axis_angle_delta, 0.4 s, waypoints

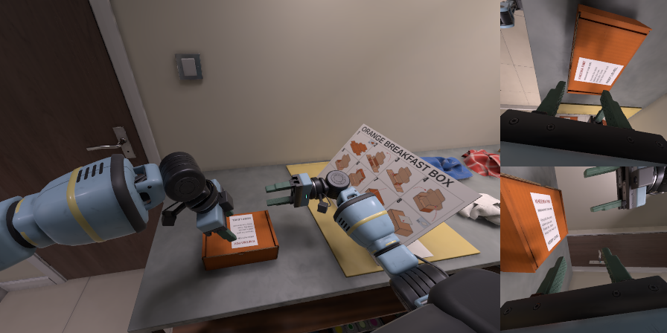R 549 -229 979, 22 97 -13, -12 16 98, 60. L 475 -82 993, 8 -39 -92, 98 -16 15, 60. Base. Head -19 35. Camera 160 -29 1398, 77 -27 -58, -33 -94 0

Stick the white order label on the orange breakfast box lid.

right position: 0.0 0.0 0.0
left position: -2.6 2.2 1.8; rotation: 0.30 0.89 -0.35 0.4; gripper: 6.0
base: 0.0 0.0 0.0
